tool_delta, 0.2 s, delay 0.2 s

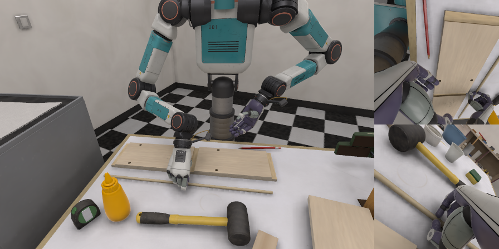R -35 559 533, 0 100 0, -19 0 -98, 0, tips 18 38 103, 20 57 103, 7 32 74, -8 29 67, -17 31 59. L 174 438 714, -84 9 -53, 2 -98 -20, 61, tips 15 -10 122, 21 -86 123, 4 -86 123, -13 -86 120, -27 -87 105. Camera 555, -3 50 86, 100 5 0

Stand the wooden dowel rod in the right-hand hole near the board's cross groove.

R500501474t501502499i501497498m500501499r500500497l501500501 L500500500500500500501t500500500i499500500m500500500r500501499l500500500
